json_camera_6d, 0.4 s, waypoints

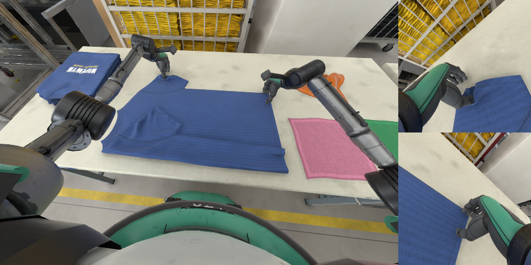R 308 -166 605, 2 49 87, 10 -87 49, 45, tips 15 17 125, 21 77 125, 4 77 125, -12 77 122, -28 79 109. L -174 -313 699, 1 50 87, -9 87 -49, 44, tips 15 -17 124, 21 -77 125, 4 -77 125, -12 -77 122, -28 -79 109. Base. Head 6 53. Camera 1272, -1 -50 -87
{"right": {"position": [0.308, -0.166, 0.605], "rotation": [-0.995, -0.077, 0.062, 0.098, -0.867, 0.489], "gripper": 0.045, "thumb": [0.015, 0.017, 0.125], "index": [0.021, 0.077, 0.125], "middle": [0.004, 0.077, 0.125], "ring": [-0.012, 0.077, 0.122], "little": [-0.028, 0.079, 0.109]}, "left": {"position": [-0.174, -0.313, 0.699], "rotation": [0.996, 0.074, -0.057, -0.092, 0.865, -0.493], "gripper": 0.044, "thumb": [0.015, -0.017, 0.124], "index": [0.021, -0.077, 0.125], "middle": [0.004, -0.077, 0.125], "ring": [-0.012, -0.077, 0.122], "little": [-0.028, -0.079, 0.109]}, "base": [0.000, 0.000, 0.000], "head": [0.099, 0.919]}

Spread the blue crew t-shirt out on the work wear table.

{"right": {"position": [0.308, -0.166, 0.605], "rotation": [-0.995, -0.078, 0.063, 0.098, -0.866, 0.489], "gripper": 0.045, "thumb": [0.015, 0.016, 0.124], "index": [0.021, 0.077, 0.125], "middle": [0.004, 0.077, 0.125], "ring": [-0.013, 0.077, 0.122], "little": [-0.027, 0.079, 0.109]}, "left": {"position": [-0.174, -0.321, 0.693], "rotation": [0.996, 0.073, -0.058, -0.093, 0.865, -0.493], "gripper": 0.044, "thumb": [0.015, -0.017, 0.124], "index": [0.021, -0.076, 0.125], "middle": [0.004, -0.077, 0.125], "ring": [-0.012, -0.077, 0.122], "little": [-0.028, -0.079, 0.109]}, "base": [0.000, 0.000, 0.000], "head": [0.100, 0.919]}
